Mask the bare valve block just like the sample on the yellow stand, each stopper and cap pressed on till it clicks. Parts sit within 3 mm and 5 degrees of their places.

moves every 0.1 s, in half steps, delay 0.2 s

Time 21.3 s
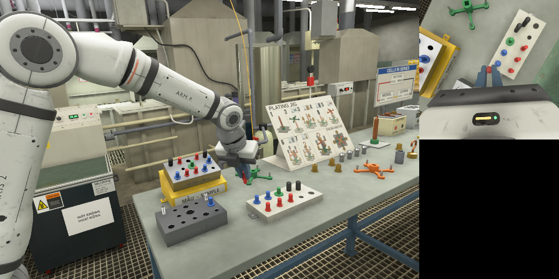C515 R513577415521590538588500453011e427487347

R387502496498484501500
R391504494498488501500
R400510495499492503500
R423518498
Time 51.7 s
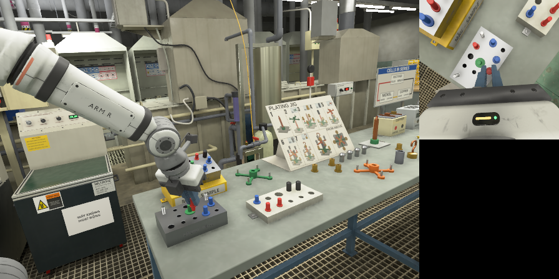C515 R481585394517591538591500458011e404480330

R497528503
R497524503
R497518503
R497512503
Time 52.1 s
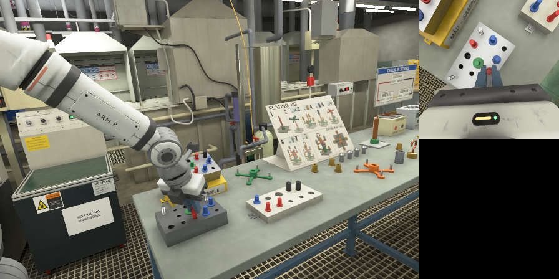C515 R481590394517591538591500458011e406481332

hold
R497504503
hold
hold
R498510505
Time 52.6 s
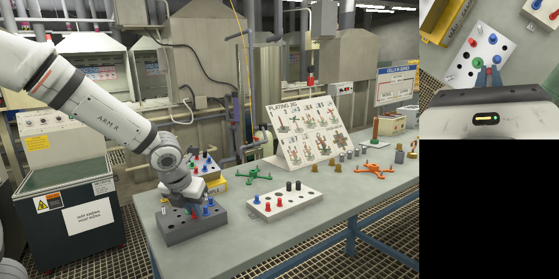C515 R481591394517591538591500458011e407481332

R498518505
R499524507
R501528508
R501532508
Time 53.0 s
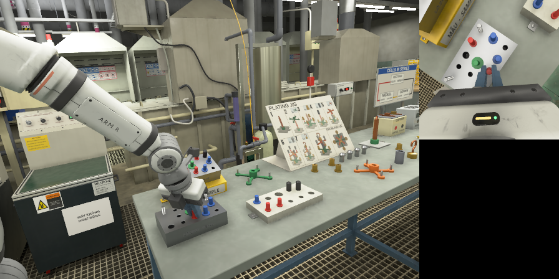C515 R481592394517591539591500458011e408481333

R501528508
R499512507
R497498503
R497494503
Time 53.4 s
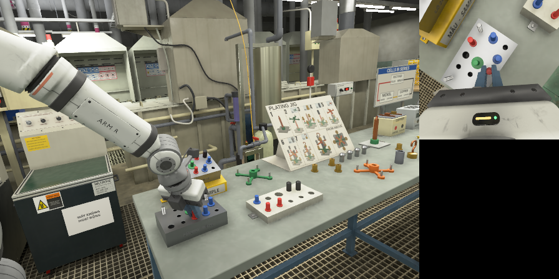C515 R481593394517590539591500458011e408481333

hold
hold
R499494503500500500510
R499494503500500500509
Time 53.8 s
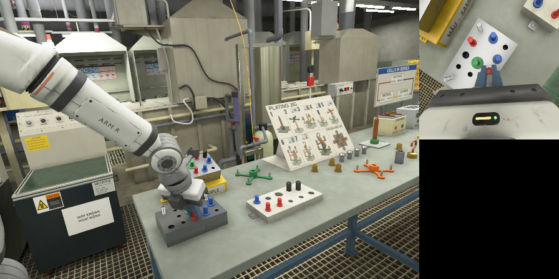C515 R481593394517591538591500458011e408481333

hold
R496496502
R496502502
R497492503
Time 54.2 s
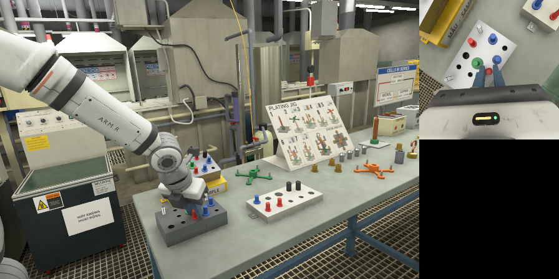C515 R481591394517591538591500458021e407481333

R502478504498502501500
R521464508
R546462515498504501500
R577474523498508501500
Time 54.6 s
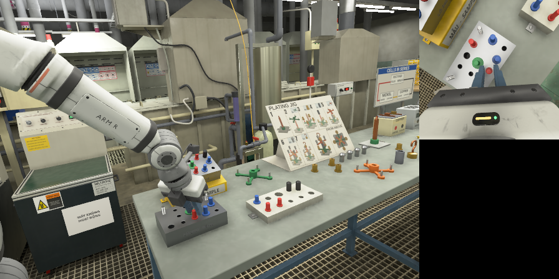C515 R481588394517591538591501458020e406481331

R599492527496514502503
R610502529496518502503
R610506529496520502500
R608506530498520501500
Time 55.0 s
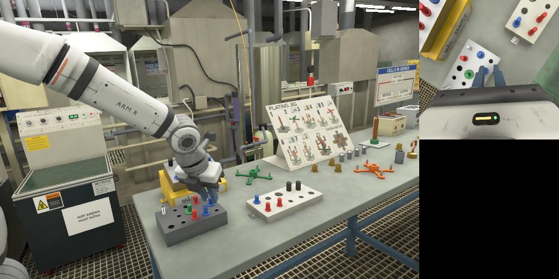C515 R498584398519591536588501452023e417483338

R608506530497520499500
R610506529497518499500
R608506530498518501500
R603510528498514501500
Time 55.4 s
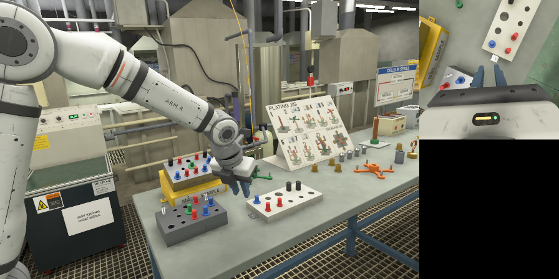C515 R517584402522592532582501442023e429487345

R591516524497510499500
R564522518499506498500
R538524512
R514518507
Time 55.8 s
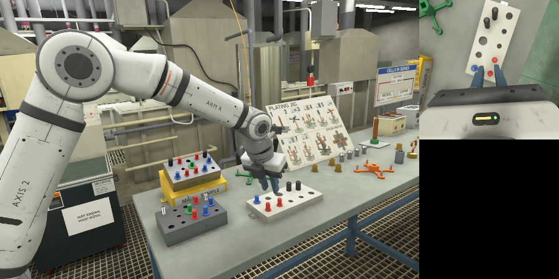C515 R540586407525593528575500434023e447497353

hold
R497504503
hold
hold
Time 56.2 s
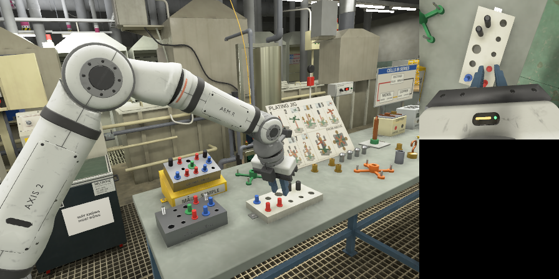C515 R543589408525592529575500434023e449498354

R496512502
R494524502
R494538502
R497542503
R496536502
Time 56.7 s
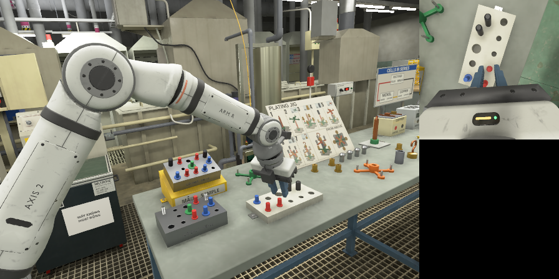C515 R543592408525592529575500434023e450499355

R498524501
R498512501
hold
R497504503
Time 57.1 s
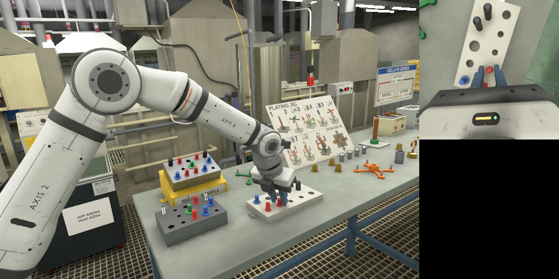C515 R543597408525592529575500434023e451500355

R497502503500500500477
hold
hold
hold
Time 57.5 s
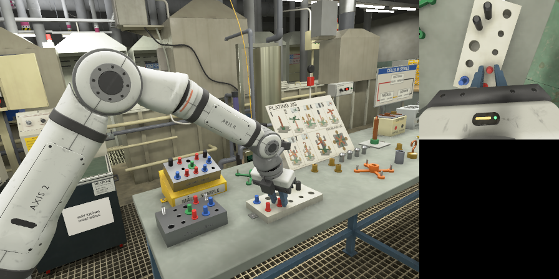C515 R543598409525592529575500434023e451500355

hold
hold
R498496501
R498484501
R498462501
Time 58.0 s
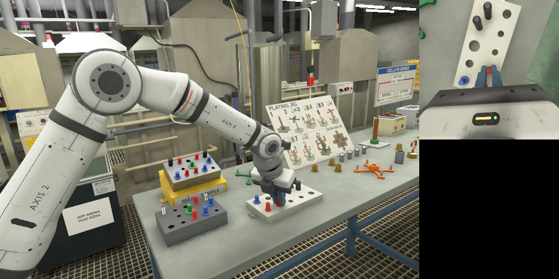C515 R543598408525592529575500434011e451500355

R497436503
R481422502
R452424501498498501500
R421442499498492501500
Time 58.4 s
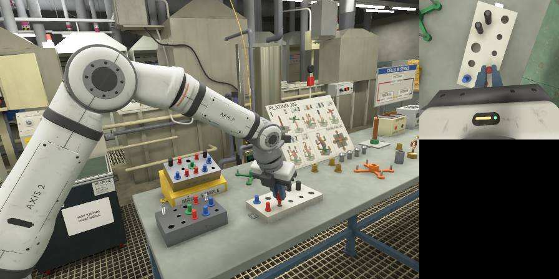C515 R543591408525592529575500434011e449498354

R397468498498488501500
R386490497500484500500
R382500498500482500500
R382500498498480501500
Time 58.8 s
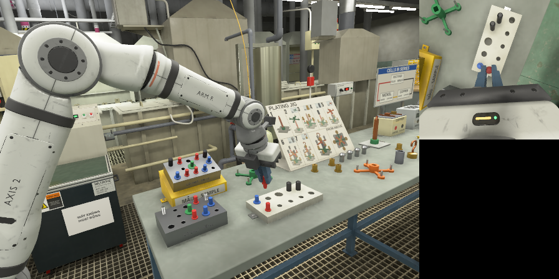C515 R527578408524592530578500438011e432489348

R381502496499478503500
R381502496499478503500
R383502496499478503500
R382500498498480501500
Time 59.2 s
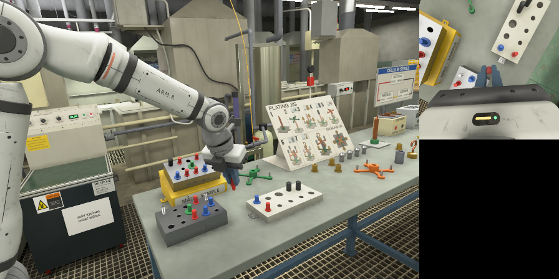C515 R506577407520592533586500448011e421484343

R382502498498482501500
R384504499498484501500
R393510500499488503500
R413518500
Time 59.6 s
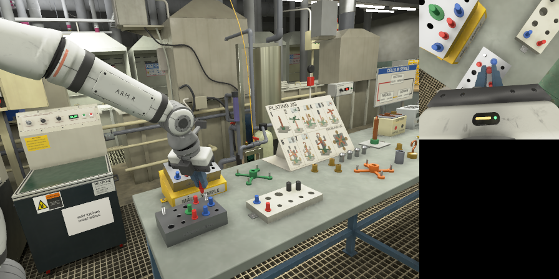C515 R483577406516592536592500460011e408481334

R442526501
R470526502
R488516503498500501500
hold
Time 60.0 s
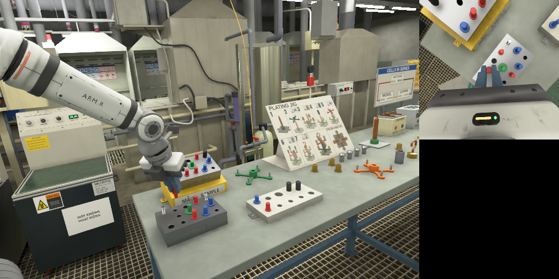C515 R466579405513592537594500466011e400480328

hold
hold
hold
R497504503
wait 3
R497512503
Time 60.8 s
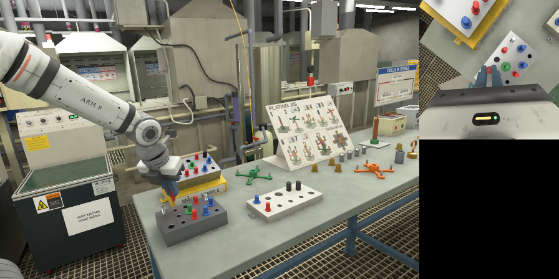C515 R465581405513592537594501466011e400480328

R497522503
R497530503
R499532503
R497530503
R497524503
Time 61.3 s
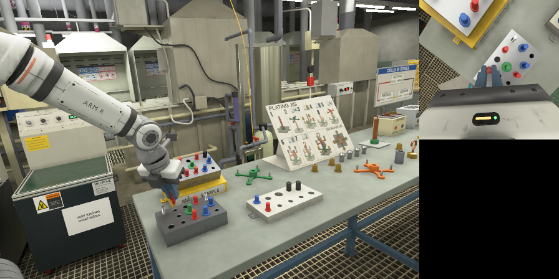C515 R465585405513592537594501466011e402480330

R497520503
R497520503
hold
R497508503
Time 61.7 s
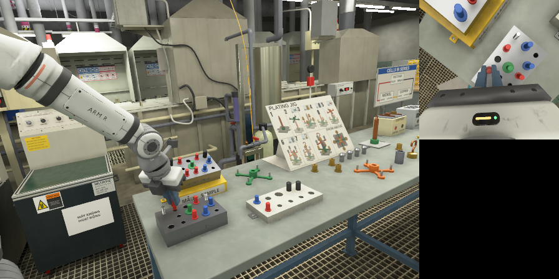C515 R465589405513592537594501466011e404481332

hold
hold
R497512503
R498522505
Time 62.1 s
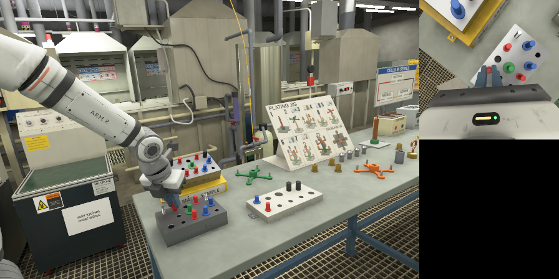C515 R465591405513592537594501466011e404481333

R499530507
R499530507
R499532509
R499528509
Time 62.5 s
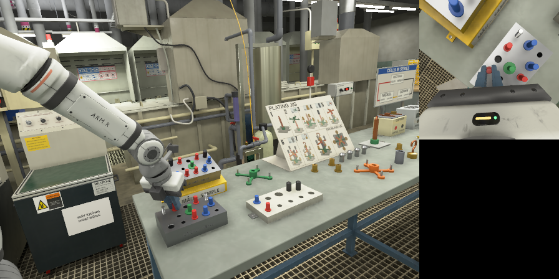C515 R465593405513592538594501466011e406481334

R498514505
R497500503
R496496502
hold
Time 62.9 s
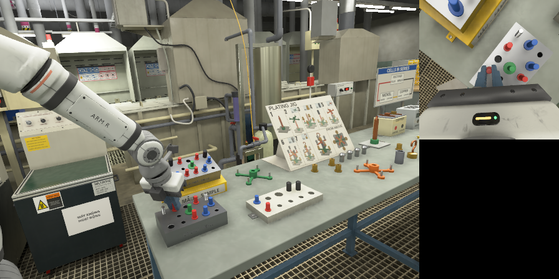C515 R465593405513592537594501466011e405481334

hold
R496496502498500501510
R496496502498500501509
hold
hold
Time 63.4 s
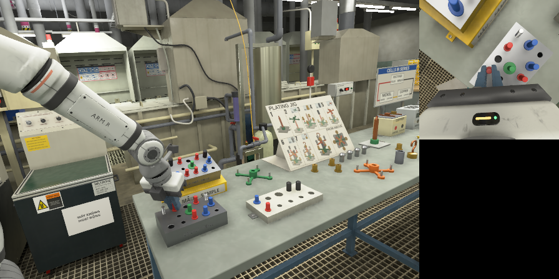C515 R465593405513592537594501466013e405481334

R499500503
R497490503
R502476504
R525464502498504501500
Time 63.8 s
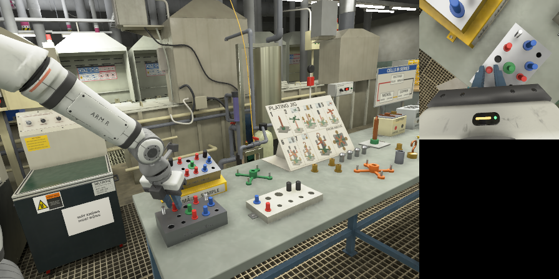C515 R465591405513592537594501466020e405481333

R557464502498506501500
R590476501497512499500
R607492500499516498503
R616502501499522498500
